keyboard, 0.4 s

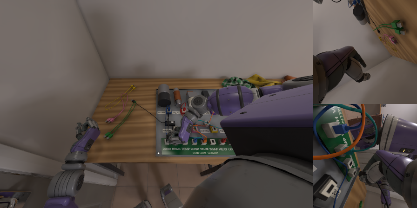R 61 503 201, -76 64 1, 0 1 -100, 5, tips 16 32 124, 16 59 125, 7 45 63, -10 43 56. L -322 409 237, -65 -4 76, -76 5 -65, 12, tips 15 -27 124, 15 -66 125, 6 -43 74, -10 -40 66. Base. Head -28 50. Camera 1409, 0 76 64, 100 0 0

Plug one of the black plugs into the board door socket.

R> d1 f1 x5 thumb -1 1 0 middle 0 0 2 ring 0 0 2
